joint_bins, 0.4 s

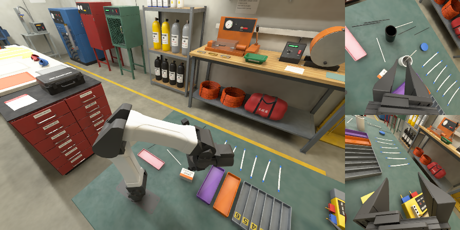R joints -54 18 126 67 20 22, 311 -364 114, 66 69 -30, 71 -43 56, 75. L joints 60 -7 117 67 128 -80, 301 164 157, 55 28 -79, 61 -78 14, 24. Camera -86 42 656, 67 38 -64, 49 -87 0

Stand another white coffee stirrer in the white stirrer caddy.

128 128 128 128 128 128 255 97 116 127 135 78 133 79
